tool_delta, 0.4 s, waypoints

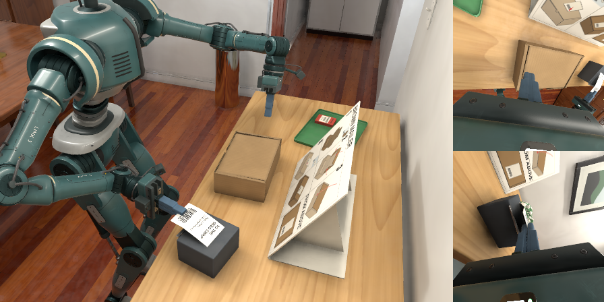R -108 728 746, 85 6 -53, 6 -100 -3, 0. L 142 672 1143, -10 94 -33, -28 -35 -89, 0. Base. Camera 831, 1 59 81, 100 -1 0

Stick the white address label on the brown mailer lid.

R575531490504507500500 L500500500 B500500500
